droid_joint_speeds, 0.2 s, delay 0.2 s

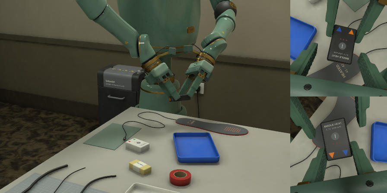R joints 15 81 -78 125 -8 -37 -125, 264 -318 105, 52 23 -82, 76 -56 33, 42. L joints 47 -18 -90 54 84 -47 121, 293 -282 111, -14 -66 -74, -76 55 -34, 72. Torso joints 438. Camera 958 -1458 541, -55 77 -31, 81 58 0

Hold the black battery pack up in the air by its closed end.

[0.00, 0.00, 0.00, 0.00, 0.00, 0.00, 0.00, 0.71, -0.06, -0.02, 0.00, -0.07, 0.00, 0.04, -0.11, 0.42, 0.000]
